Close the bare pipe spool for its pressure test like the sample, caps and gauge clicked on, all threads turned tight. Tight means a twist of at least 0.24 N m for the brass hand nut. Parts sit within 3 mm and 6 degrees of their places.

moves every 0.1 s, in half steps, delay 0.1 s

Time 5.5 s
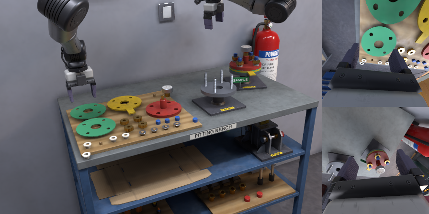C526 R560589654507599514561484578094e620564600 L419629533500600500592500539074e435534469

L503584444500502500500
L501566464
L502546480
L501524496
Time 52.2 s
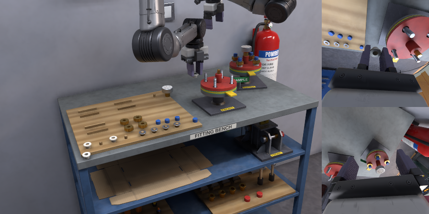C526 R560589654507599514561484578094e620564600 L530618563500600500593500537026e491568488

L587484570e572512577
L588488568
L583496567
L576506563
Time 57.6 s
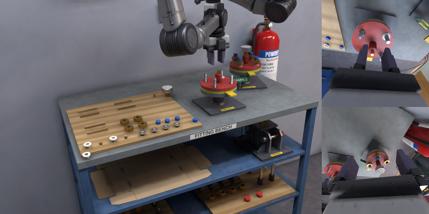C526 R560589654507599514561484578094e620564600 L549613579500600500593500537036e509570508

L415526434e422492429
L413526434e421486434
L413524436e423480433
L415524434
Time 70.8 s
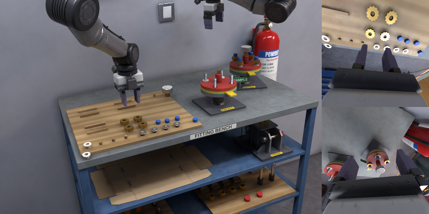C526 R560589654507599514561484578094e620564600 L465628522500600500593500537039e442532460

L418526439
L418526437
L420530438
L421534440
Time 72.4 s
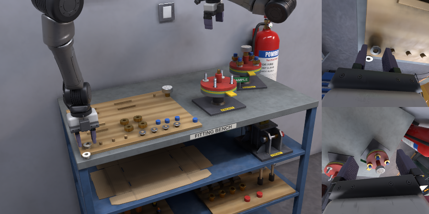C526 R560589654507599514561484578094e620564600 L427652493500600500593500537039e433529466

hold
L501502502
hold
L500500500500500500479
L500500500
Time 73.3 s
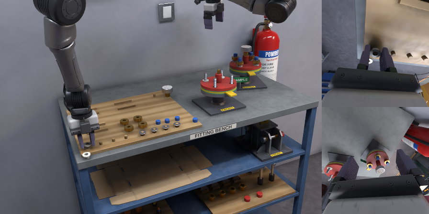C526 R560589654507599514561484578094e620564600 L427653494500600500593500537026e434530466

hold
hold
L500484500
L503464501
L520444510
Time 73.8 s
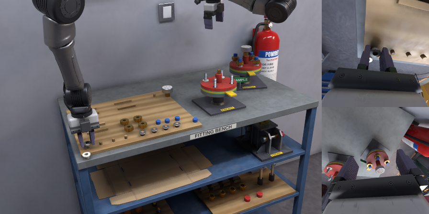C526 R560589654507599514561484578094e620564600 L428651494500600500593500537026e434529466

L544434523
L567440537
L582450544
L590462550
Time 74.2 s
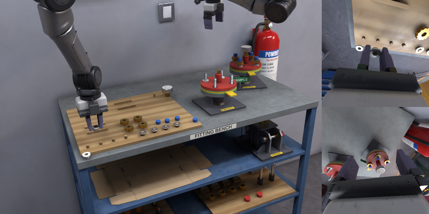C526 R560589654507599514561484578094e620564600 L438638499500600500593500537026e432521460

L593468551e528522489
L593474551
L593478551
L595480551
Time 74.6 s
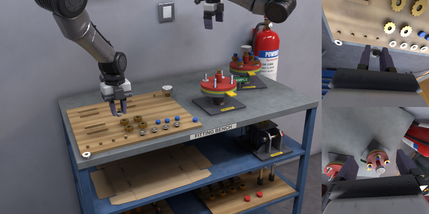C526 R560589654507599514561484578094e620564600 L455632509500600500593500537026e438525457

L593480551
L593482551
L593484551
L594482549
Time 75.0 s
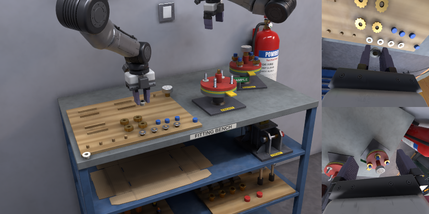C526 R560589654507599514561484578094e620564600 L478627521500600500593500537026e450536457

L592482549
L592482549
L593482551
L595482551e571550537
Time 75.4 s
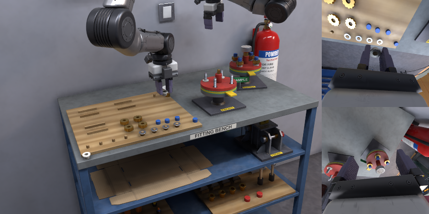C526 R560589654507599514561484578094e620564600 L496623531500600500593500537026e466548461

L595482551
L593482551
L592482549
L593482551
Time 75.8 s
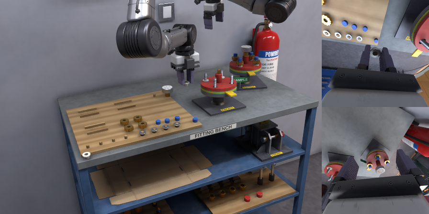C526 R560589654507599514561484578094e620564600 L517619542500600500593500537026e482558469

L592482549
L592484549
L595486551e572518558
L595490551
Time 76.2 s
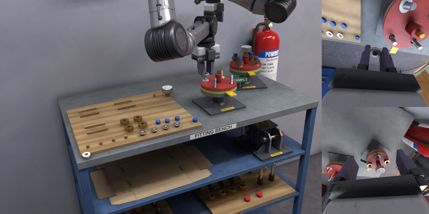C526 R560589654507599514561484578094e620564600 L537615553500600500593500537026e501564480

L593494551
L590502548
L582510544
L554520530
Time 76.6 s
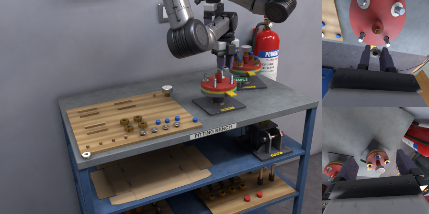C526 R560589654508599514561484578094e620564600 L560615565500600500593500537026e517566493

L526526515
L508522504
L503510501
hold
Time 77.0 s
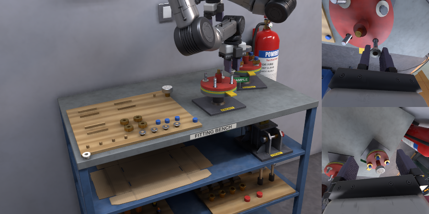C526 R560589654507599514561484578094e620564600 L566619568500600500593500537026e522566499

L500502500
hold
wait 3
L498502501
L500506500
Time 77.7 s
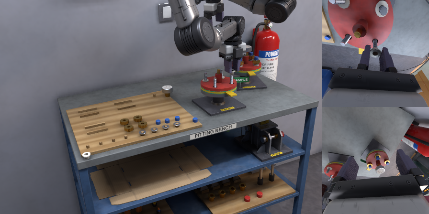C526 R560589654507599514561484578094e620564600 L566620568500600500593500537026e522566499

L500508500
L500508500
L500510500
L500512500
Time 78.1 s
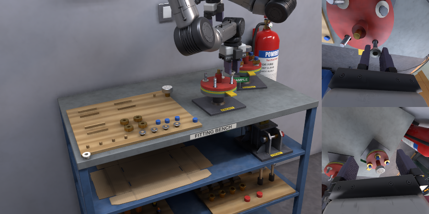C526 R560589654507599514561484578094e620564600 L566621568500600500593500537026e522566500

L500512500
L500510500
L499510498
L500512500
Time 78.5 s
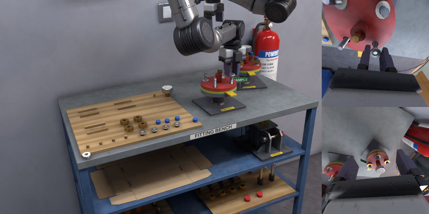C526 R560589654507599514561484578094e620564600 L566623568500600500593500537026e522566500

L500512500
L500510500
L500510500
L500512500
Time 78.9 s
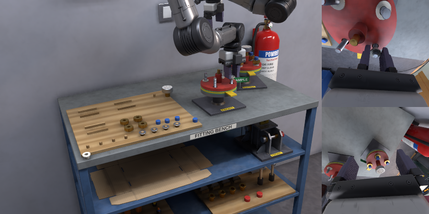C526 R560589654507599514561484578094e620564600 L566626568500600500593500537026e522566501

L500512500
L500512500
L500510500
L500510500e494504506
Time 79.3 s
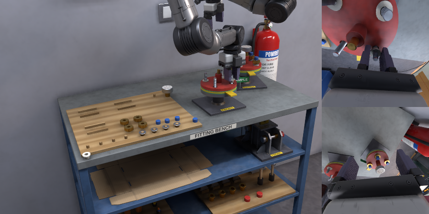C526 R560589654507599514561484578094e620564600 L566629568500600500593500537026e522566501

L500512500
L500512500
L500510500
L500510500
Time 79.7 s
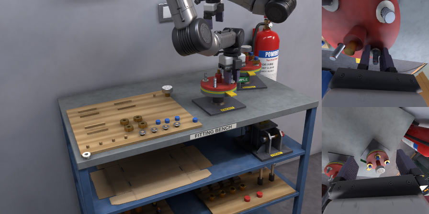C526 R560589654507599514561484578094e620564600 L566631568500600500593500537026e521567502

hold
L500502500
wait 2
L500500500500500500510
hold
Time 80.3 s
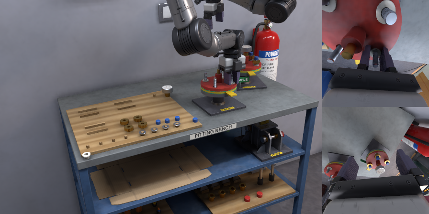C526 R560589654507599514561484578094e620564600 L566633568500600500593500537026e521567503

hold
hold
L500494500
L500476500
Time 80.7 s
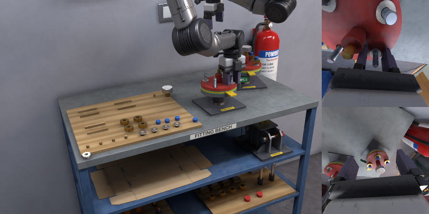C526 R560589654507599514561484578094e620564600 L566632568500600500593500537036e521567503

L497452497
L489424493
L476410485500500500503
L454414471
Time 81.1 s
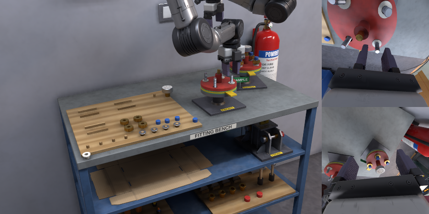C526 R560589654507599514561484578094e620564600 L564620567501600500593500537036e521566499

L433438457e453498448
L415474448
L407502442
L406518440
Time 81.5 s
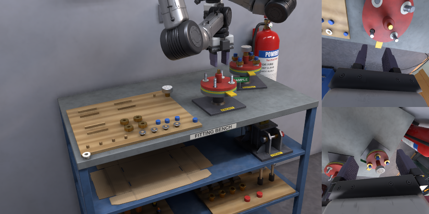C526 R560589654507599514561484578094e620564600 L549609558501600500593499537039e512565488

L409526442
L410528444e414478444
L409528442
L407528442
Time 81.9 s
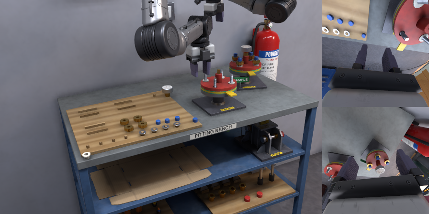C526 R560589654507599514561484578094e620564600 L531614547501600500593500537039e494562474

L409526442
L409526442
L409526442
L410526444
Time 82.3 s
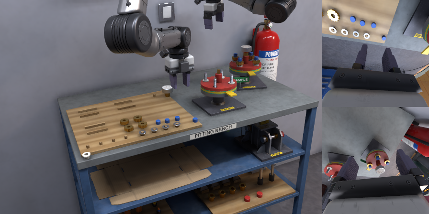C526 R560589654507599514561484578094e620564600 L509620532500600500593500537039e476553463

L410528444e420446474
L409528442
L409526442
L409526442
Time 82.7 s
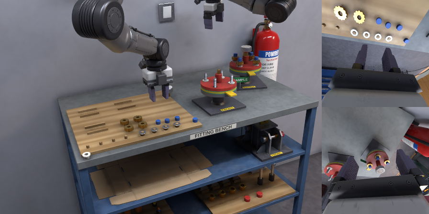C526 R560589654507599514561484578094e620564600 L489626520500600500593500537039e459541457

L410526444
L407526442
L410526444
L410526444
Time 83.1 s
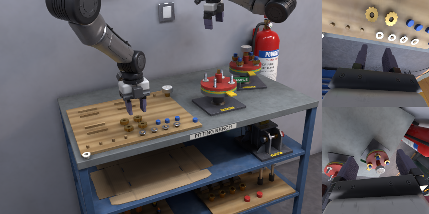C526 R560589654507599514561484578094e620564600 L469632507500600500593500537039e446529454

L411526441
L409526442
L410528444
L410530444
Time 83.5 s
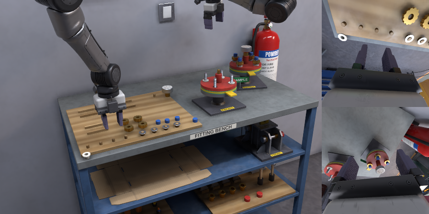C526 R560589654507599514561484578094e620564600 L449638495500600500593500537039e437521456

L415538446
L424550449
L441554463
L466546480
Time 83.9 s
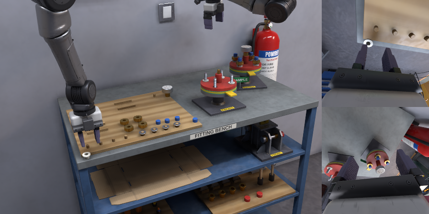C526 R560589654507599514561484578094e620564600 L431647483500600500593500537039e432521461

L487532494
L499516498
hold
hold
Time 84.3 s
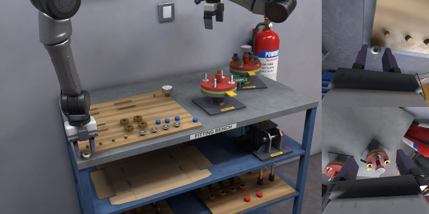C526 R560589654507599514561484578094e620564600 L428653482500600500593500537039e432527466

hold
L502506499505500503500
L502512499508500504500
L504514499507500502500
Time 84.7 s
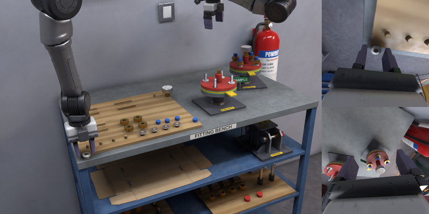C526 R560589654507599514561484578094e620564600 L428654482499600502593500537039e433527465

L500512500505500503500
L499508503
L502504499
hold
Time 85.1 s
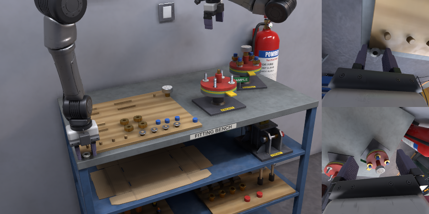C526 R560589654507599514561484578094e620564600 L429656482498600505593500537039e435530465

L500500500500500500479
L500500500
hold
hold
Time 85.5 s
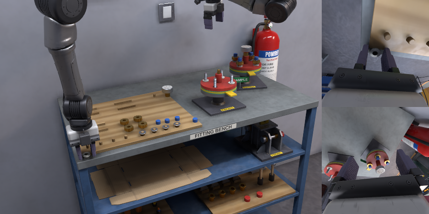C526 R560589654507599514561484578094e620564600 L429656482498600505593500537029e435530465

hold
hold
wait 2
L500484500500500500504
L503466503
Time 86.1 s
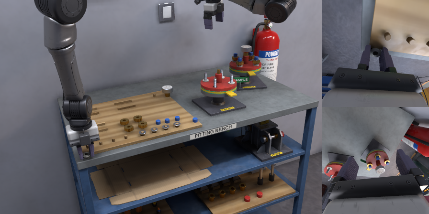C526 R560589654507599514561484578094e620564600 L429656482498600505593500537025e435530465

L523450513
L549444532
L568446545
L576454553e520488472
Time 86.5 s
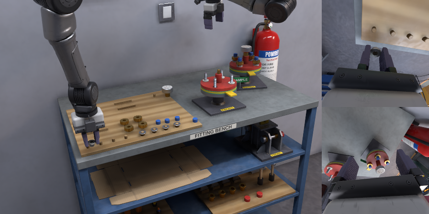C526 R560589654507599514561484578094e620564600 L435645486498600505593500537025e436522458

L583462554499500498500e523502480
L585468558e530516484
L587472558e536524488
L584474556500500500500
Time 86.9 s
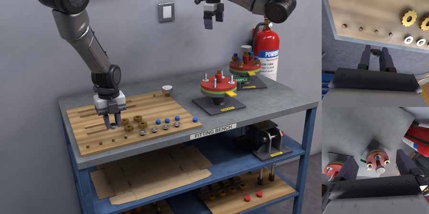C526 R560589654507599514561484578094e620564600 L453637498498600504593500537025e441522452

L586476556
L587476558497500499500
L587476558
L587476558
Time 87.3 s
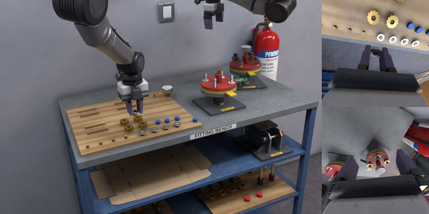C526 R560589654507599514561484578094e620564600 L472631511499600503593500537025e451530451

L586476556
L584476556497500499500
L585478558
L585478558
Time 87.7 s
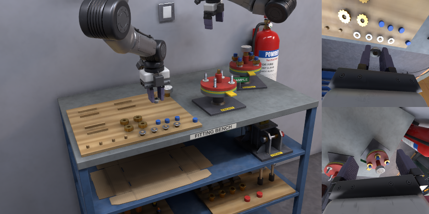C526 R560589654507599514561484578094e620564600 L491626523499600502593500537025e464541453

L586476556e566550533
L584476556499500498500e566548539
L584476556497500499500e571546542
L586476556e575542547
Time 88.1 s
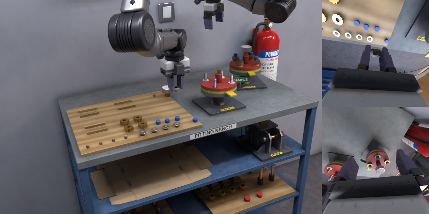C526 R560589654507599514561484578094e620564600 L509620535500600501593500537025e479552460

L587478558e576538551
L587482558e577534554
L587484558499500498500e576530557
L586488556e573524560
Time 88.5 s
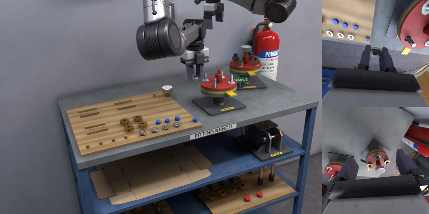C526 R560589654507599514561484578094e620564600 L529616548500600501593500537025e496560471

L584496556e569520561
L578506550e562514559
L551518534498500501500
L524524515
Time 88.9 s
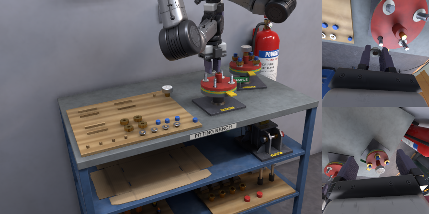C526 R560589654508599514561484578094e620564600 L546616559500600500593500537025e511565484

L506520506
L503510501
hold
L499502498
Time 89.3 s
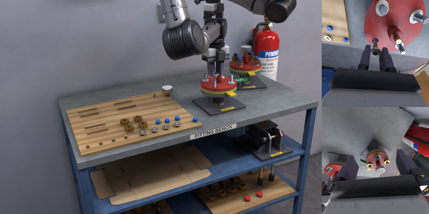C526 R560589654507599514561484578094e620564600 L548619561500600499593500537025e513565487

hold
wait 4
L497500499
hold
hold
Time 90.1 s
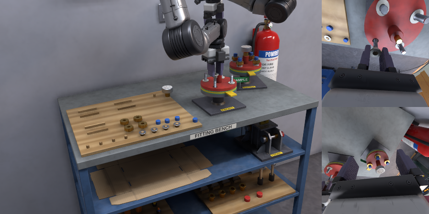C526 R560589654507599514561484578094e620564600 L548620560500600499593500537025e513565487

hold
hold
L501502502
L501504502
L501506502
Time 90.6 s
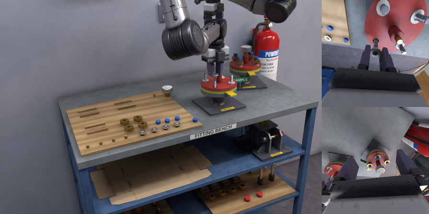C526 R560589654507599514561484578094e620564600 L548620561500600499593500537025e513565487

L500508500
L500508500
L500510500
L500512500
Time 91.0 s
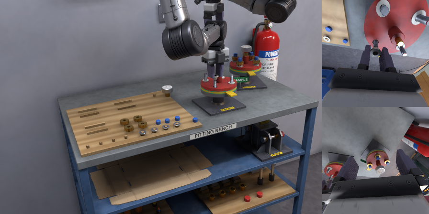C526 R560589654507599514561484578094e620564600 L548622561500600499593500537025e513565488

L500512500
L500510500
L500510500
L500512500
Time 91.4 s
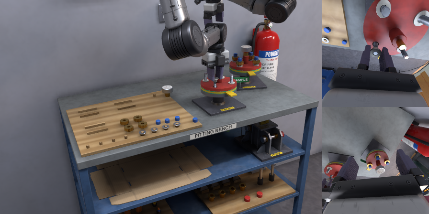C526 R560589654507599514561484578094e620564600 L548624561500600499593500537025e513566488

L500512500
L500510500
L500510500
L500512500
